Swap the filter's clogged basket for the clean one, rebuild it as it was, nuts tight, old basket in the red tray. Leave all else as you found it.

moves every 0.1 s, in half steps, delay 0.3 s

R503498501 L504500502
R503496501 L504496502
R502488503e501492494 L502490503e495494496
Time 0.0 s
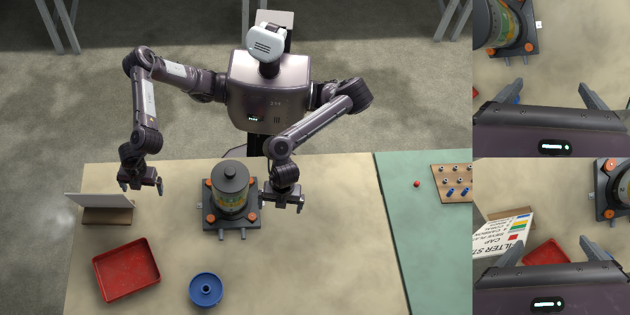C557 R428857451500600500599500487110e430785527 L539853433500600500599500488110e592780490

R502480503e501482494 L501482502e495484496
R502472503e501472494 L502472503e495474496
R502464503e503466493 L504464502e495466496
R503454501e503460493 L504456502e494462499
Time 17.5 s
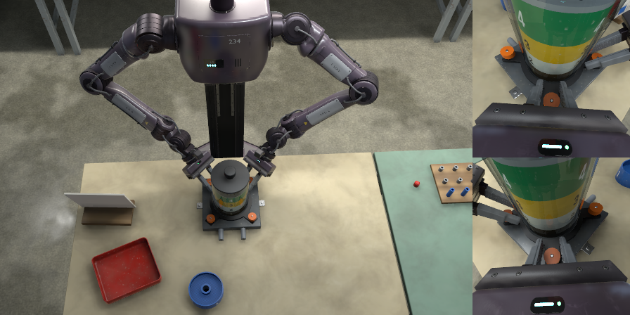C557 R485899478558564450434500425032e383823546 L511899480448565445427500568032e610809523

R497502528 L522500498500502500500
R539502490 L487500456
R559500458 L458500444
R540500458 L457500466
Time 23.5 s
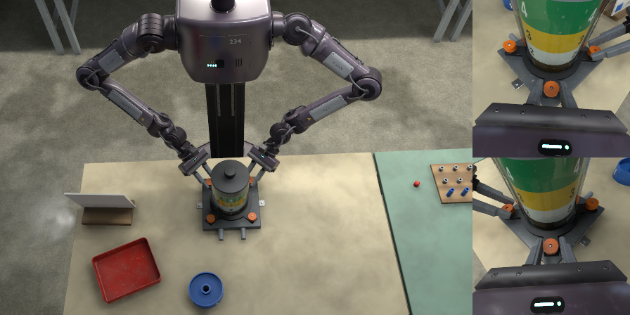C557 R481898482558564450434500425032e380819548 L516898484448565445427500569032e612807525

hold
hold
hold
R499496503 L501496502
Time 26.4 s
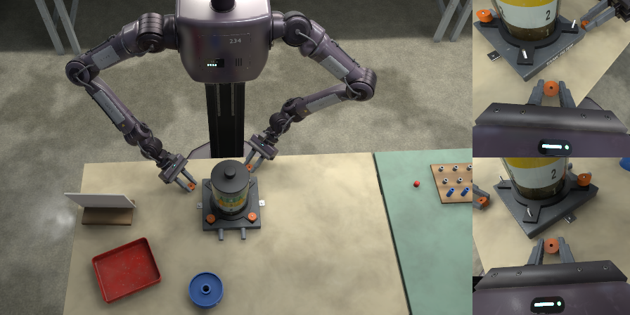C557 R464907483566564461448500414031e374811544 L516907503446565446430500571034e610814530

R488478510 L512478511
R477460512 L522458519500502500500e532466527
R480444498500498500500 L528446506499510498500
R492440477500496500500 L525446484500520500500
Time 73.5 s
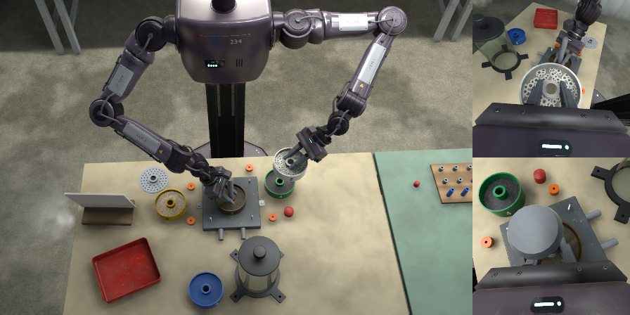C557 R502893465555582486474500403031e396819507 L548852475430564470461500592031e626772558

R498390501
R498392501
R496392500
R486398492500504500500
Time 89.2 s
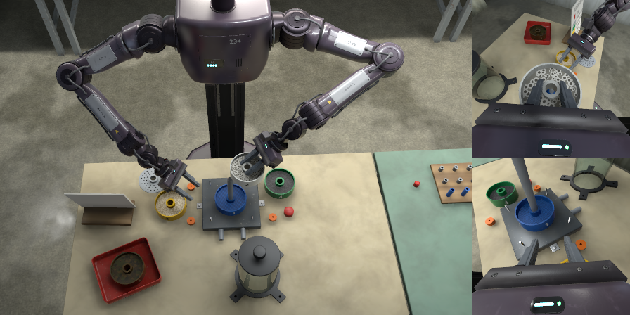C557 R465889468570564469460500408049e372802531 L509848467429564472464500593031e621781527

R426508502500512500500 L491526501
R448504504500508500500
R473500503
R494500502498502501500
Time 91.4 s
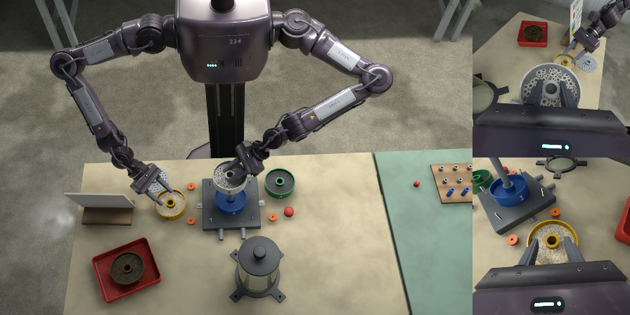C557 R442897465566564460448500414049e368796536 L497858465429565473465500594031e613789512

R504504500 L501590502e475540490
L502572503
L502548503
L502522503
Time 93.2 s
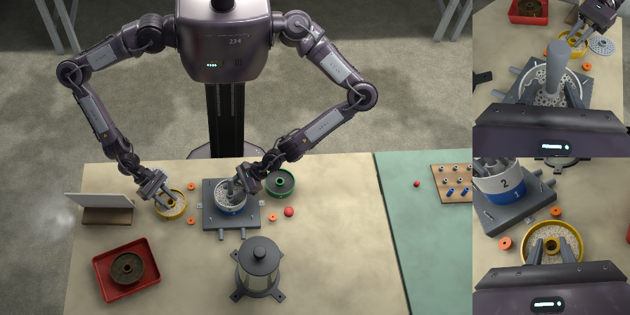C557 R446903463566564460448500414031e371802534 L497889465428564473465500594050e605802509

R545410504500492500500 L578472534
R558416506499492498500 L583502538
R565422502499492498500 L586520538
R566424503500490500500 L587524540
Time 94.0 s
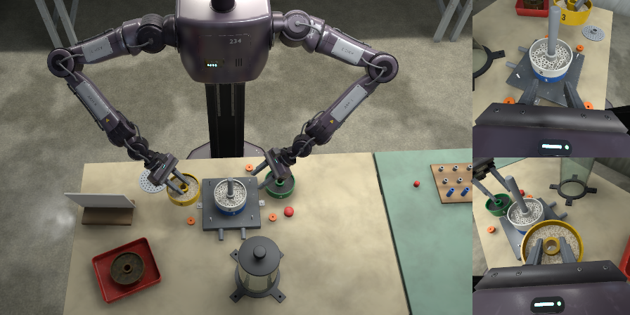C557 R464871464569565466456500410031e368791533 L527884478428564473465500594050e622788533

R570428503500490500500 L575522536
R576436504499488498500 L557516526
R584456506499488498500 L534510516
R590478504499488498500
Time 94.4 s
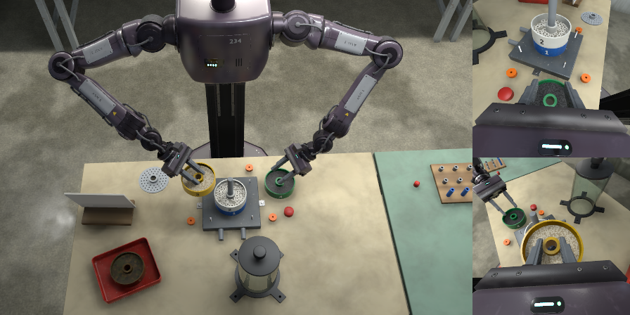C557 R478855465571565471463500407031e370795527 L545890487428564473465500594050e625784543

R577504506500488500500 L501500502
R548530505500492500500
R519532504
R503518505 L498498504
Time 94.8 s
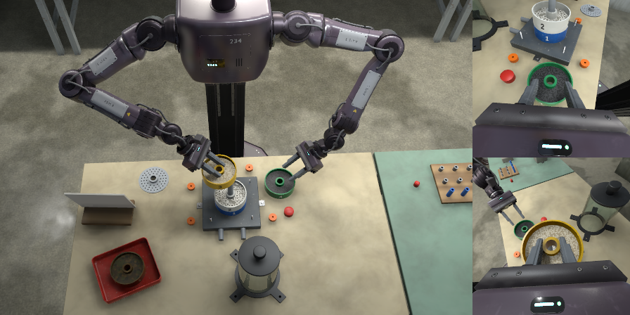C557 R495847465573564477470500405031e378804517 L552892489428564473465500594050e625783544

hold
hold
hold
hold
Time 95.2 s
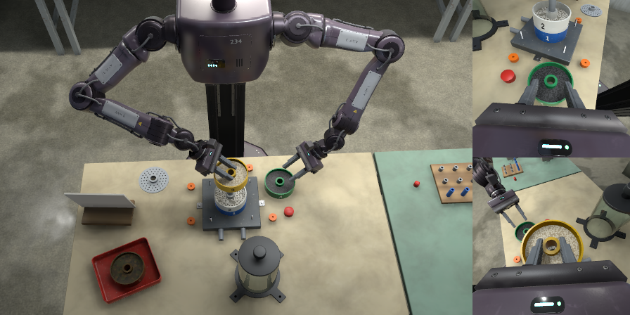C557 R502853466574564479474500404031e383810513 L552892489428564473465500594050e625783544

hold
R496496500 L496500500
hold
hold
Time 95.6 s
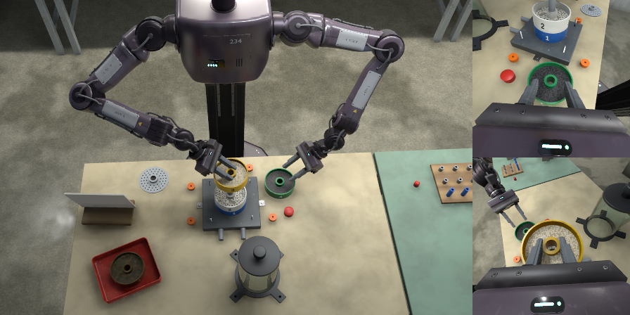C557 R502853466574564480474500404031e383810513 L552892489428564473465500594050e625783544

R497498502
hold
R497500502 L497500502
R497510502 L487512499
R497524502 L478526495
R499544503 L473532491e489526460
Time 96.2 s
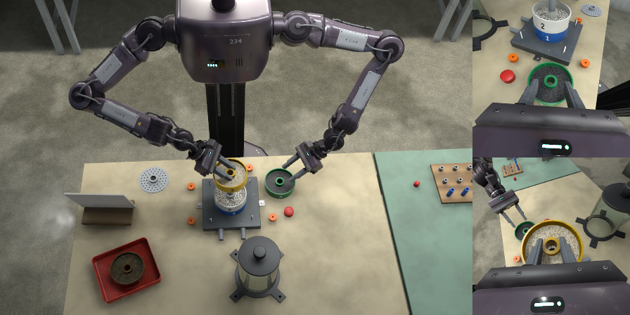C557 R502853465574564480474500404031e383809513 L551892489428564473465500594050e625783544

R499562503 L473534491
R498580501 L476532492
R497586502 L479528497
R498572504500500500500 L488514496
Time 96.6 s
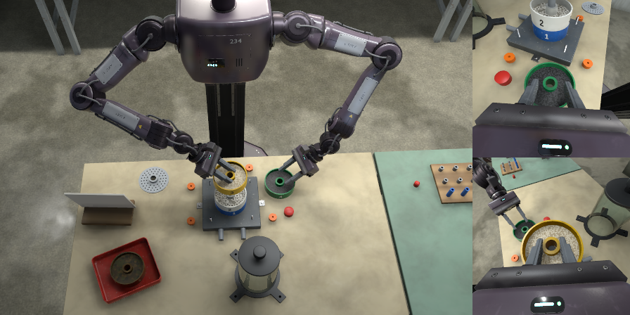C557 R502859465574564480474500404031e383811515 L548897488428564473465500594050e624787539

R498550504
R497526502
hold
hold
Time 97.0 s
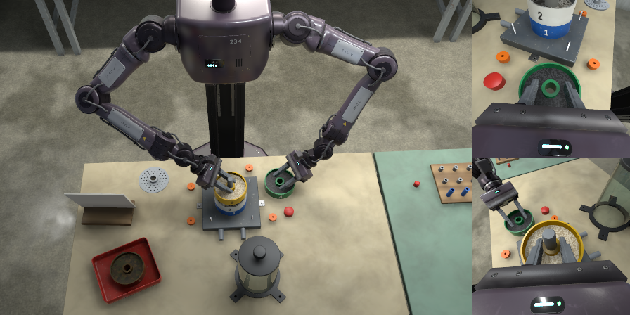C557 R502877465574564480474500404031e386817517 L543903486428564473465500594050e621792533

hold
R499500503500500500519 L498500501500500500460
L498498501500500500460
L498498501500500500460
hold
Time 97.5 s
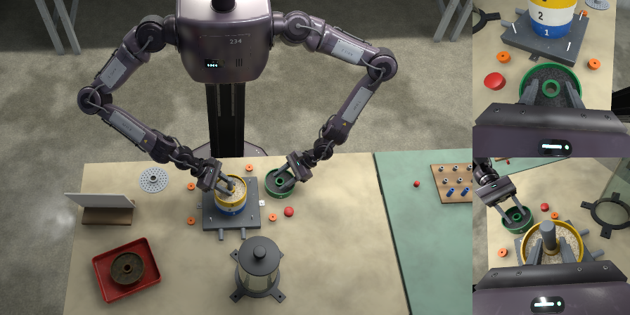C557 R501880465574564480474500404031e387818518 L543903486428564473465500594050e621792533

L499500503500500500464
hold
R497496502 L499494503
R483476506 L498474501
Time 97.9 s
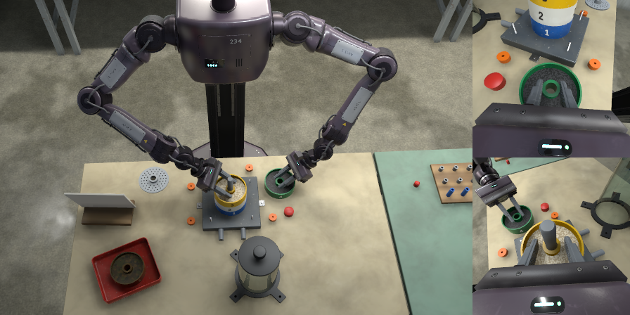C557 R501880466574564480474500404050e387818518 L543903486428564473465500594032e621792533

R463456512 L494448499
R437456521 L486422497
R417472529 L475408494
R405498534 L464406487
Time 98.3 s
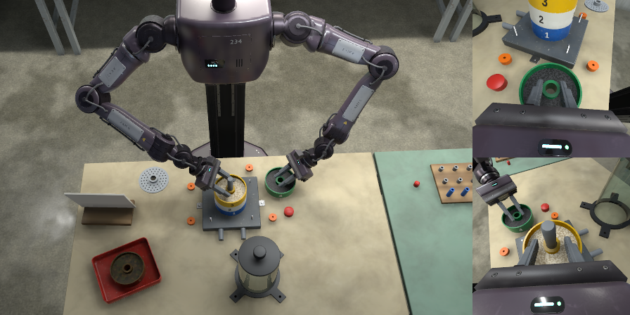C557 R498875466574564480474500404050e383814519 L543898486428565473465500594031e623789536

R405522537 L456410483
R406532535 L455412481
R405534534 L455412481
R405534537 L455412481
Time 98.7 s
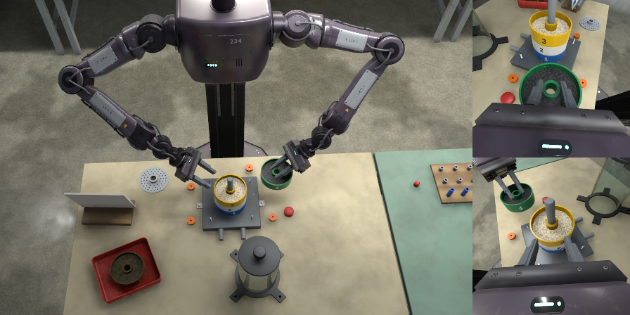C557 R478874473574564480474500404050e371800530 L536878483429565473465500594031e625781542

R406534538 L453414482
R405532537 L447420479
R406532535 L439430475
R405534537 L426448469e484506425
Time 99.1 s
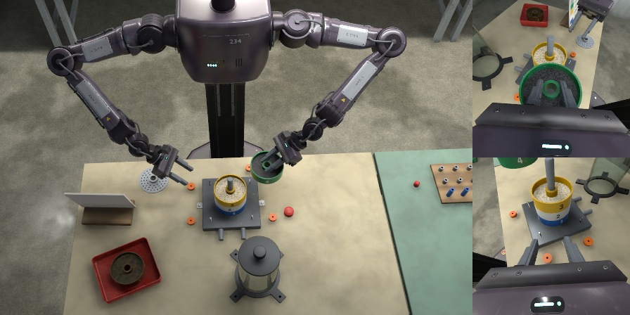C557 R460881480574564480474500404050e367791536 L528861479429565473465500594031e626779543

R406534535 L418468464
R406534535 L413484463
R409532536 L417500465
R425526531 L441522478
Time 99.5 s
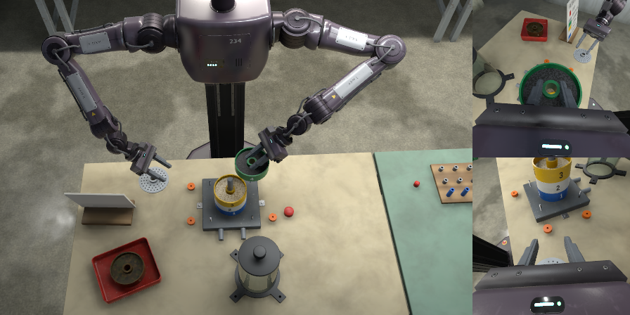C557 R436889488574564480474500404050e364780541 L511848471428565473465500594031e622780528

R448516523 L472536489
R475506513 L494526499
L502508503
L504500502
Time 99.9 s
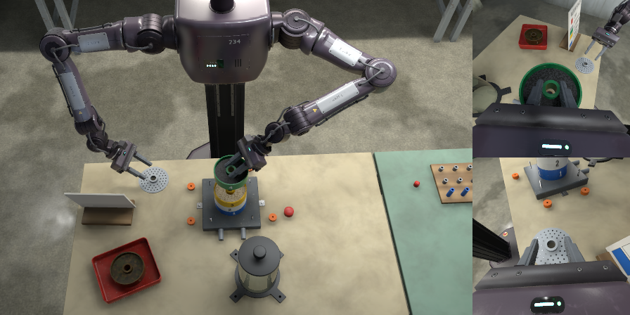C557 R420894493574564480474500404050e364778541 L497851466429565474465500594031e615784514

R503500501
hold
hold
hold
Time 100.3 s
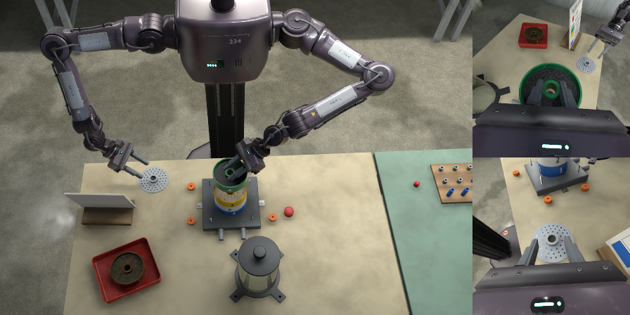C557 R419895494574564480474500403050e364778542 L497853465428564473465500594031e614786513

R504498502 L505496504
hold
R504500502
hold
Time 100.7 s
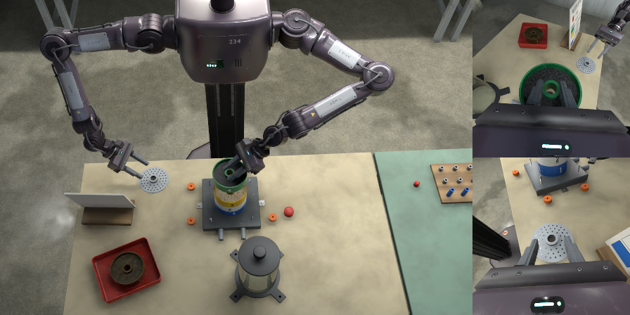C557 R419895494574564480474500404050e364778542 L497853465428565473465500594031e614786512

hold
R512512500 L501512502
R524526497 L501528502
R529534493 L501552502
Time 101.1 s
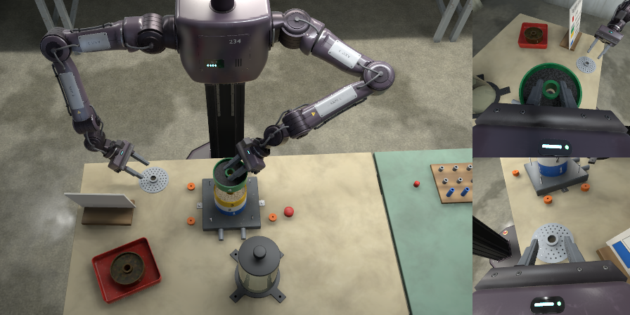C557 R419895494574564480474500404050e364778541 L497853465428564473465500594031e614786513

R529534493 L501570502e486526490
R527532495 L502568503
R523526495 L502554503
R515514498 L502530503
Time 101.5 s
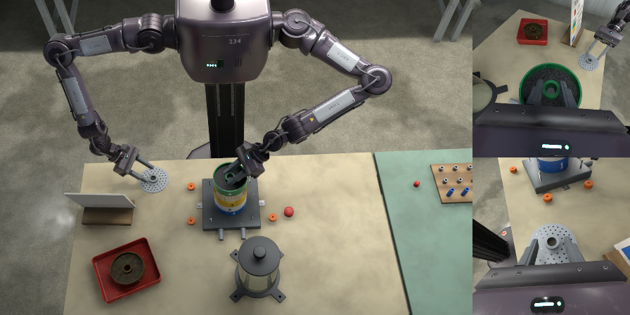C557 R424902493574564480474500404050e365784541 L497862465428565473465500594031e613789512

hold
hold
hold
R501498502500500500460 L502500503500500500519
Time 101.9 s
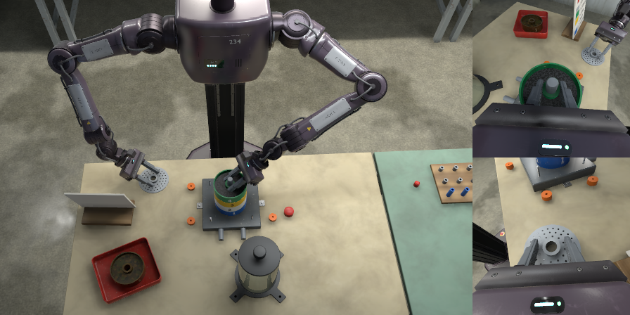C557 R428906492574564480474500403050e366791540 L497871465428564473465500594031e610794511

R501498502500500500460
R501500502500500500460
hold
R501498502500500500461
hold
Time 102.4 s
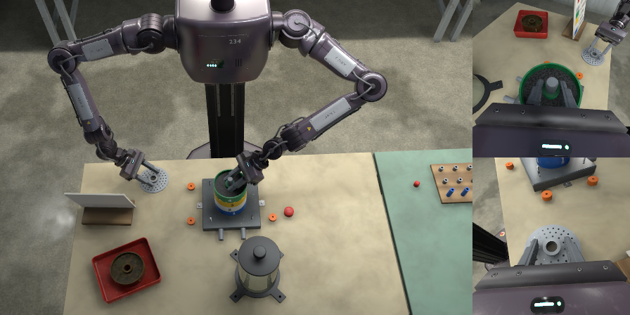C557 R428906492574564480474500404046e366791540 L497871465428564473465500594034e610794511

R501492502 L504494502
R503470501 L516478506
R507444500 L534462509500500500504
R525424494 L558458513
